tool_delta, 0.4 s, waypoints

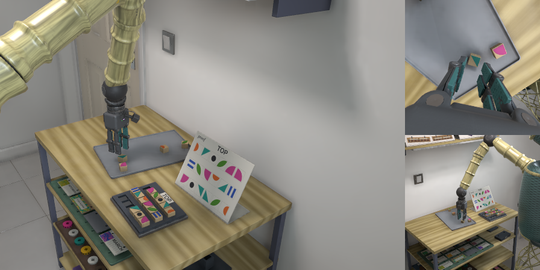R -280 760 1298, 0 100 0, -44 0 -90, 34. Base. Camera 825, 2 47 88, 100 -4 0

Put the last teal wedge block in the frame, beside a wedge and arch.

R500500531500500500500 B500500500
